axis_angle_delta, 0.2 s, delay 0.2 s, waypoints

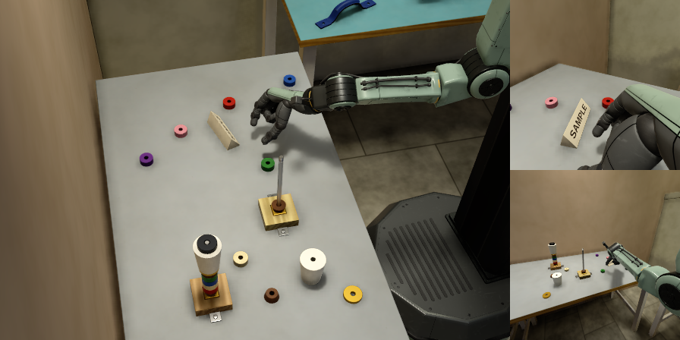R 602 -163 871, 57 8 -82, 12 -99 -1, 30, tips 19 22 149, 20 90 150, 8 52 90, -14 48 80. Camera 1012 1035 2228, -20 -61 -77, -95 30 1

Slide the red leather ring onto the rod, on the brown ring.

position: 1.1 -10.4 -0.3; rotation: -0.79 -0.46 -0.41 0.5; gripper: 3.0; thumb: 0.0 0.0 0.0; index: 0.0 -0.1 0.0; middle: -0.1 0.0 -0.1; ring: 0.0 0.0 0.0
